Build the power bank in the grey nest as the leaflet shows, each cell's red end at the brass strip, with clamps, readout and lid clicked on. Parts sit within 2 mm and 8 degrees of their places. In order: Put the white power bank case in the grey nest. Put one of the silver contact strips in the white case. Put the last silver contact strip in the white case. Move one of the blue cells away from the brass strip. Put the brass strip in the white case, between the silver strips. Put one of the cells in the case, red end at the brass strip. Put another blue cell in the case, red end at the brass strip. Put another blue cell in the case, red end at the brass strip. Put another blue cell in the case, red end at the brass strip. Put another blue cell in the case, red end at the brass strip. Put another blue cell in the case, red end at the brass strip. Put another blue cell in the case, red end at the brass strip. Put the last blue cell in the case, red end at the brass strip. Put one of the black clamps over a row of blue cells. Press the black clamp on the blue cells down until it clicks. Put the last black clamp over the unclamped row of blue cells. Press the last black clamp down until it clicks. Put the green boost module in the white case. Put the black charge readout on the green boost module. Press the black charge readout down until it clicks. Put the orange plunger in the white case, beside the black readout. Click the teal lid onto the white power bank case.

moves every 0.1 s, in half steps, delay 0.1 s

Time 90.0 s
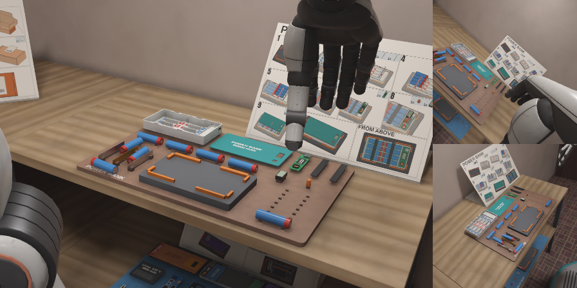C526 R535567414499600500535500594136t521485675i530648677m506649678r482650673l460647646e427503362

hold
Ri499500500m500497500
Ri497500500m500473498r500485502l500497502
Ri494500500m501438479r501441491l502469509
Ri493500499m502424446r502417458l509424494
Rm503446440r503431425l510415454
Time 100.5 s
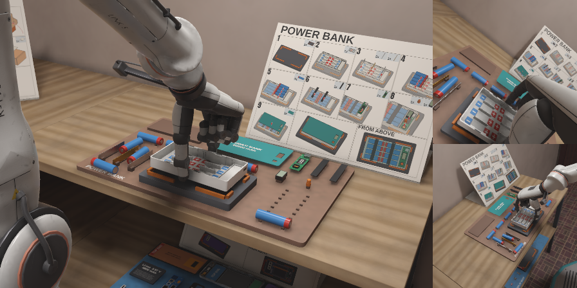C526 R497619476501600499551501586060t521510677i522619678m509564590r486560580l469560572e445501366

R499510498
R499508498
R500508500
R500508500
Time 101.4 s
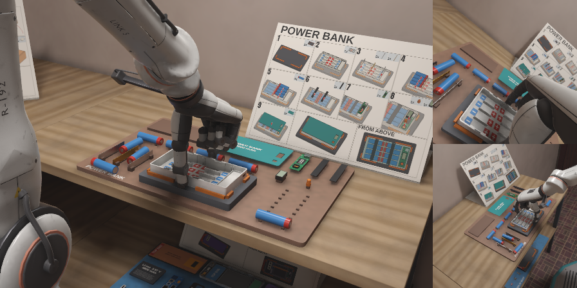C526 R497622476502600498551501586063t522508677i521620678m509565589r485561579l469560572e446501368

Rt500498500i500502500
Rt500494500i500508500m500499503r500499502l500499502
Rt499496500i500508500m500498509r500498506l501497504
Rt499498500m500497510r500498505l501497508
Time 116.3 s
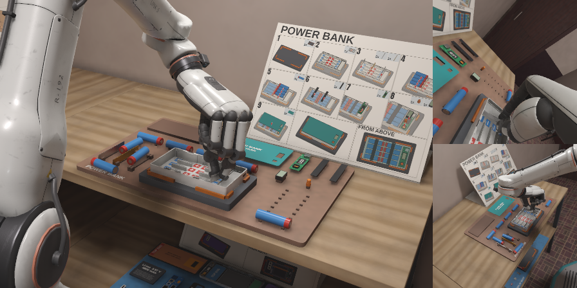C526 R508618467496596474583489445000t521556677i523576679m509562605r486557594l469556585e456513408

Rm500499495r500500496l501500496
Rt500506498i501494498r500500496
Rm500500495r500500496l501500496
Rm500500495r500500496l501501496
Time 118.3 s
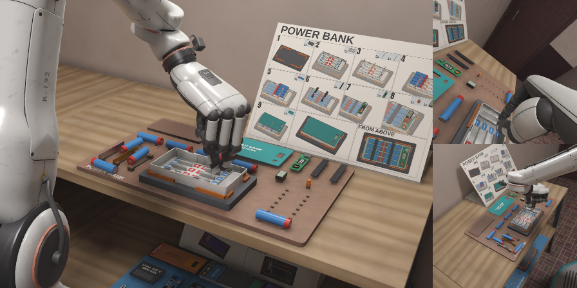C526 R508614467502599489582492443000t521556676i523574678m509563594r486559584l470557576e453508398

R501502496502502499500
R501506496504504499500
R501508497
R502508499
R501506502
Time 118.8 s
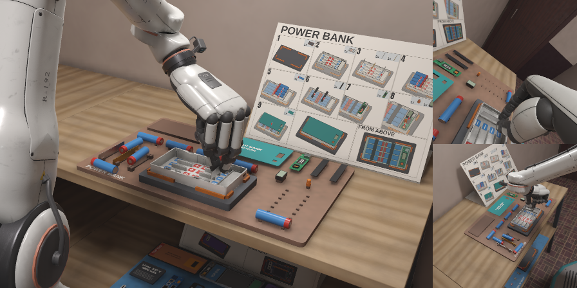C526 R508615466502600491581493442000t521556676i523574678m509563594r486559584l470557576e453508398

R501502502
R500500500502500499500
R501502497503500497500
R499502496505500496500
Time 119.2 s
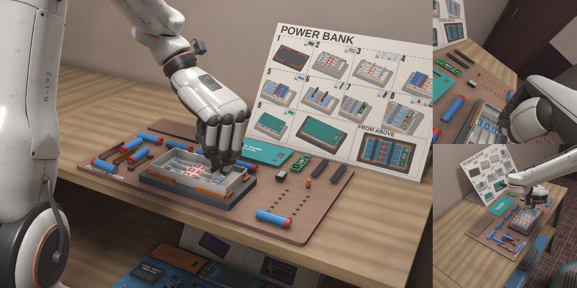C526 R508616467503600491581493442000t521556676i523574678m509563594r486559584l470557576e453508398

R499502496508500497500
R499502496508500497500
R499504496505500496500
R499504496
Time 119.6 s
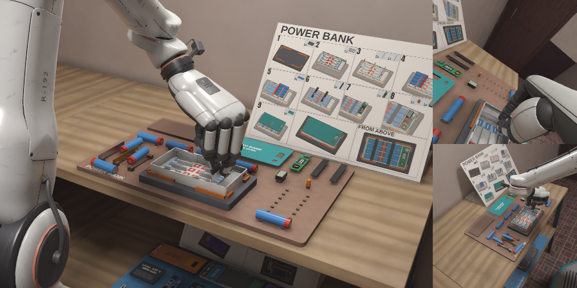C526 R508617467505600496581493441000t521556676i523574678m509563594r486559584l470557576e452507396

R499506498
hold
hold
hold
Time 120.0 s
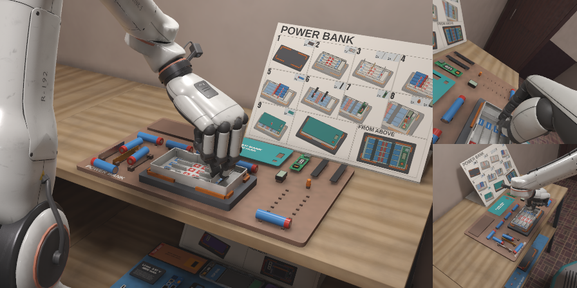C526 R508619467506600496581493441000t521556676i523574678m509563594r486559584l470557576e452507396

Rt500503499i500497499
Rt499500500i500499500
Rt500499500i500501500
Rt500498500i500501500
Rt501498500i500502500
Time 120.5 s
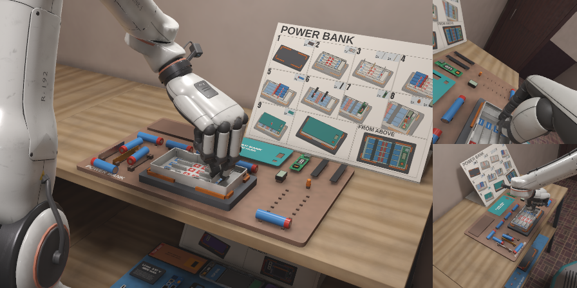C526 R508618467506600496581493441000t521555677i523575679m509563594r486559584l470557576e452507396

Rt500497500i499503500
Rt500495500i499508500m500500503r500500503l500499502
Rt500497500m500498505r500501505l501498504
Rm500498506l501497504
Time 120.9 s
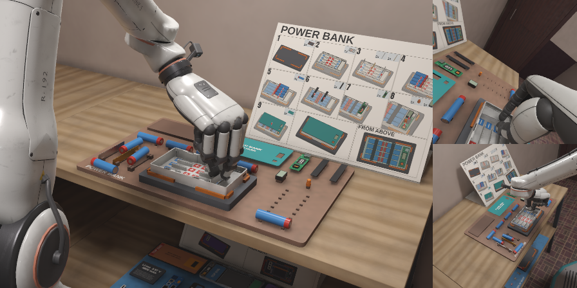C526 R508618467506600496581493441000t521550676i523580678m509563596r486558586l469557578e452507396

Ri500502500m500498505r500500503l501499504
Rm500500503r500500503
Rm500500503l500500502
Rm500501503r500499502l500500502
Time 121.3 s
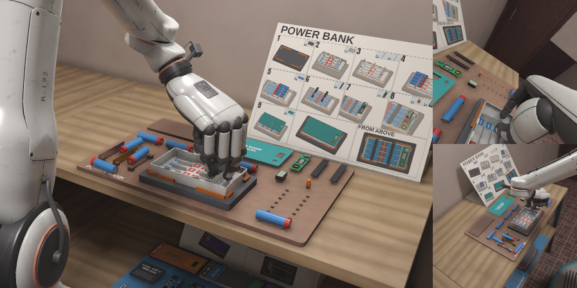C526 R508618467506600496581493441001t521550677i523583678m509561603r486559591l470555583e452507396

Rl500501502
Rr500499501
R501496497r500499501
R501490497r500499501
R499482498
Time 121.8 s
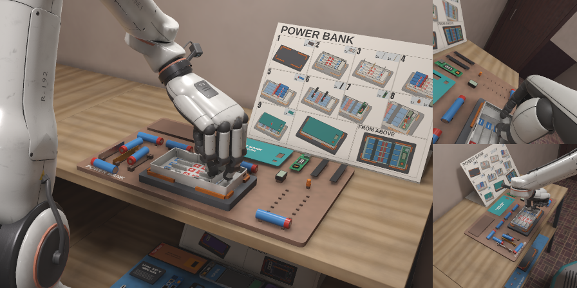C526 R508618466506600496581493441001t521550677i523584678m509561605r486557593l469556585e452507396

R497480497501500502500
R492484494503500503500
R484492491505500507500
R479496488505500507500t500499500
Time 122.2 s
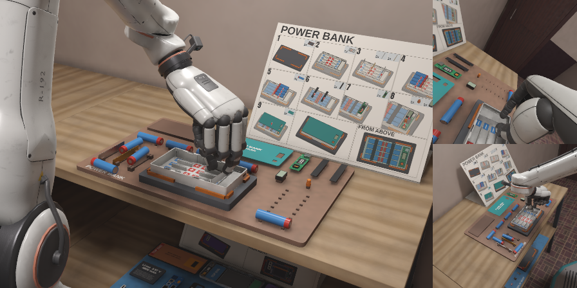C526 R506615466504600498581495441001t521550677i523584678m509561605r486557594l470556585e451506393

R480498490505500507500
R485502493502500506500
R494504496
R499508498
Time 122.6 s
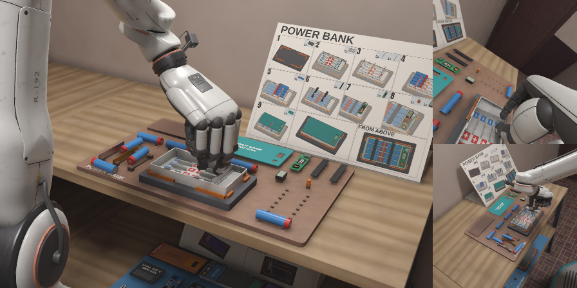C526 R502615465500600500581500441002t521549677i523584678m509561605r486557594l470556585e451505390

R501510497
R501510497
R501510497
R499510498
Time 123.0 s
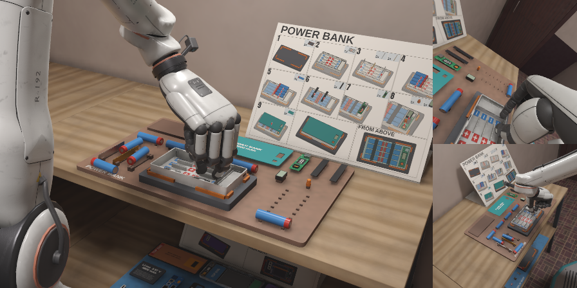C526 R503617465500600500581500441002t521549677i523584678m509561605r486557594l470556585e451505391

R499506498
R499502498
hold
hold
R500490500i499500500
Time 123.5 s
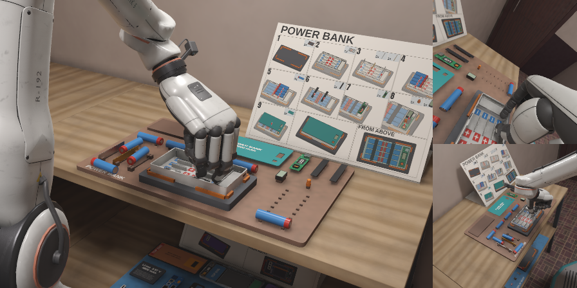C526 R502619464500600500581500441002t521549677i523583678m509561605r486557594l470556585e451505392

R496478501
R486470509
R473472518
R453484534499500498500
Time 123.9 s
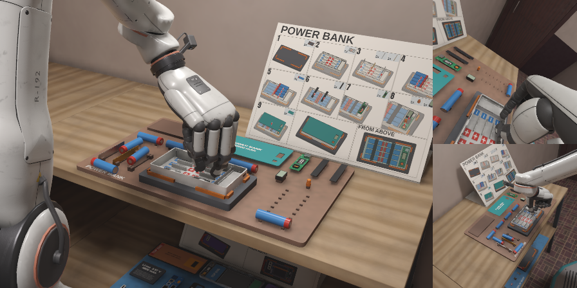C526 R500614466500600500581500441002t521549677i522584678m509561605r486557594l470556585e450505391

R435496544
R422504555497498499500
R413508561497498499500
R408512565497498499500
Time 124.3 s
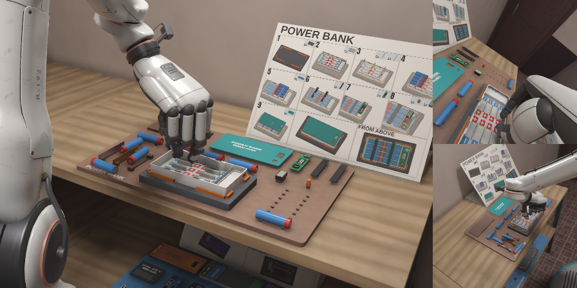C526 R486613477502600498581497442002t521549677i522584678m509562605r486557594l470556585e447509400

R408512565497498499500
R408514565
R410514564500500500500
R413514561499500498500
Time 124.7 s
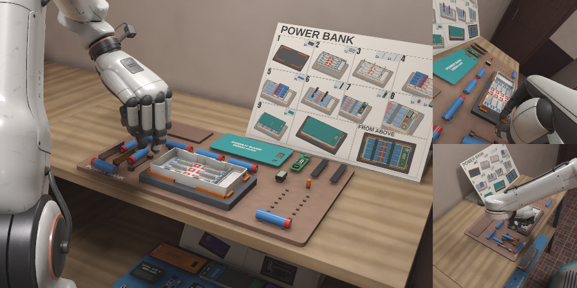C526 R466616491505600496581494442002t521549677i522584678m509562605r486557594l470556585e440516415

R421514554
R438514541500498500500
R458512530
R476510517
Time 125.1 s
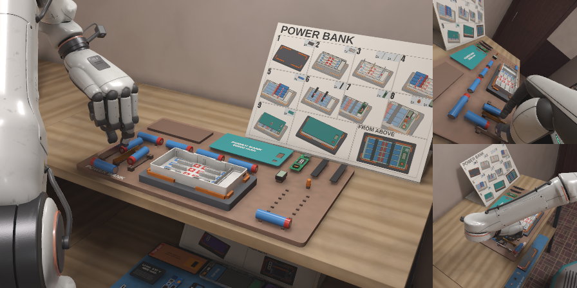C526 R451619502507600494581491443002t521549677i522584678m509562605r486557594l470556585e434525425

R492508507
R498504501
R502502499
R501500497
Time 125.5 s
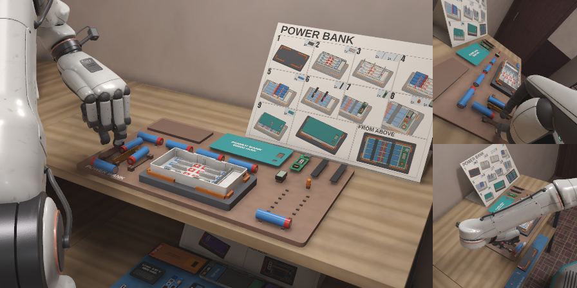C526 R448621504506600495582492443002t521549677i522584678m509562605r486557594l470556585e433526425

hold
hold
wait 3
R503498497
hold
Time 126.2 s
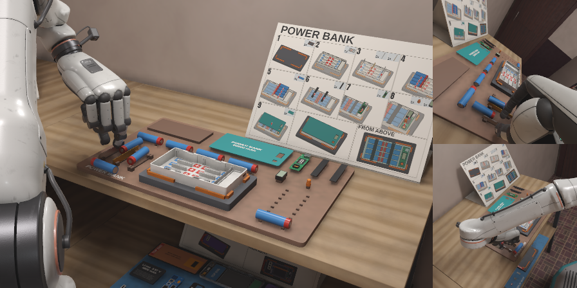C526 R448621503506600495582492443002t521549677i522584678m509562605r486557594l470556585e433526425

hold
hold
R499502498
R499506498
R501512497
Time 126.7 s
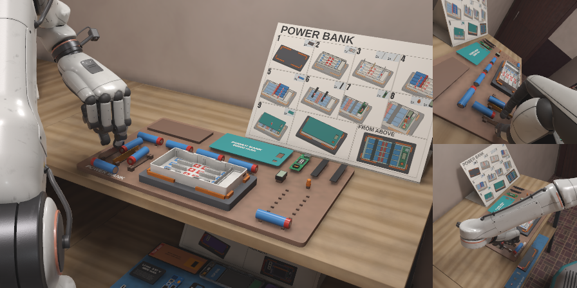C526 R448622503506600495582492443002t521549677i522584678m509562605r486557594l470556585e433526426

R501516497
R502514499
R501508497
R501502497
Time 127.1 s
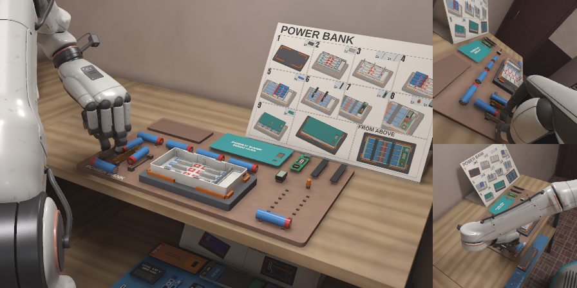C526 R448625503506600495582492443002t521549677i522584678m509562605r486557594l470556585e433527426

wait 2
Rt501505500i501494500
hold
Rt500505500i501493500
Rt500504500i501494500
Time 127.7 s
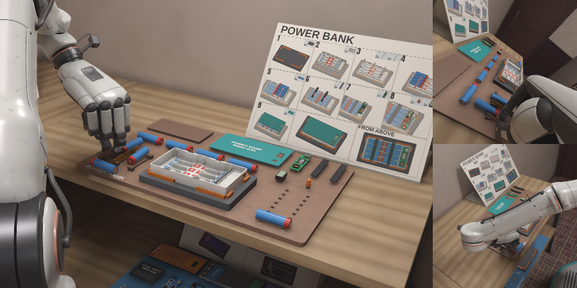C526 R448625503506600495582492443000t522553677i523578679m509562605r486557594l470556585e433527426

Rt500504500
Rt500504500
Rt500502499i500495498
Rt500504498i501493497m500500496r500501496l501500497
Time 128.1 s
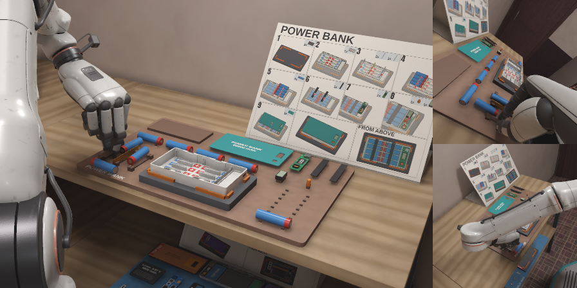C526 R448625503506600495582492443000t521556677i524575679m509562605r486557594l470556585e433527426

Ri501493498r500500496
Rt500505498m500500495r500500496l501501496
Rm500500495r500500496l501501496
R501492497r500500496
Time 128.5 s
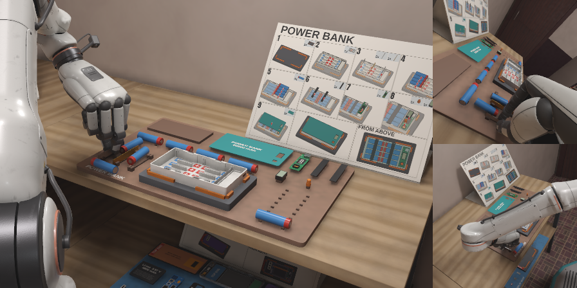C526 R449625503506600495582492443000t521555676i523574679m509562600r486557589l470556581e433527426

R501480497t501506499m500500496r500501496l500501497
R509464495
R522452486
R544454474498500501500t501505498m500501499r499501499l500500499
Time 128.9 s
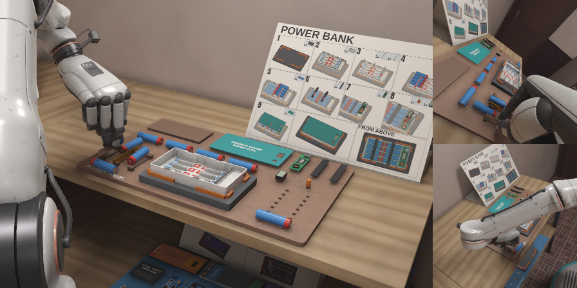C526 R450620503506600495582492443000t521555677i524574679m509562595r486558585l470558577e434524424

R565462462496500501500
R579476455494500502500
R586490450494500502500
R584498451494500502500
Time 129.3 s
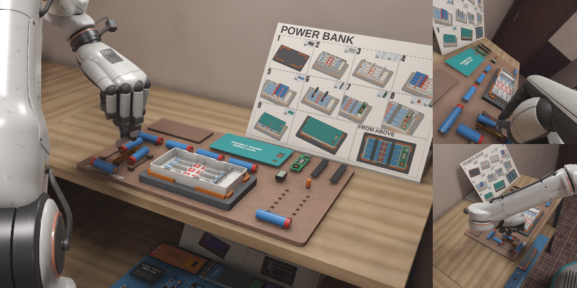C526 R464613495504600493582493443000t521555676i524573678m509563594r486559584l469558576e441517415

R579500453494500502500
R561500463
R536502476497500499500
R517502488
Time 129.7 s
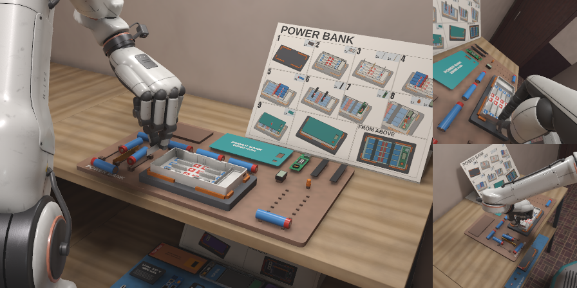C526 R479613486502600490582493444000t521555676i524573678m509563594r486559584l469558576e446513410

hold
hold
hold
R501502497499502498500
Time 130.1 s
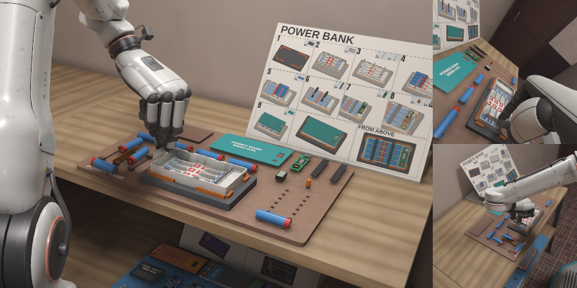C526 R480614485503599489582492444000t521555676i524573678m509563594r486559584l469558576e446514410

R501506497499504496500
R502508499
R500508500
R502506499
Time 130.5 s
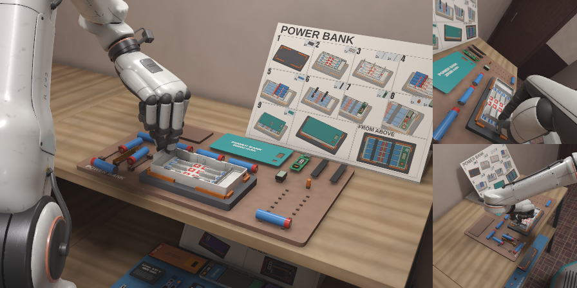C526 R480615485504599489581490442000t521555676i524573678m509563594r486559584l469558576e446515412

R503502501
R502500499504500499500
R501500497
R499502496506500498500
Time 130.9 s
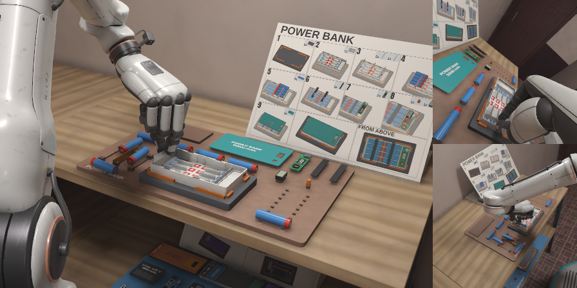C526 R480616486505599490581490442000t521555676i524573678m509563594r486559584l469558576e446515412

R499500496508500497500
R499500496507500495500
R501500496505500496500
R501500496
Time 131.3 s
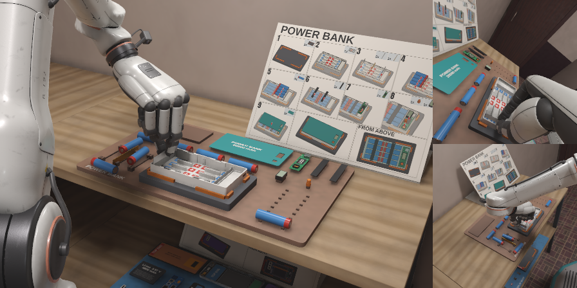C526 R480617486507600494581491442000t521555676i524573678m509563594r486559584l469558576e445513410

hold
hold
Rt500503499i500498499
Rt499500500i500501500
Rt500499500
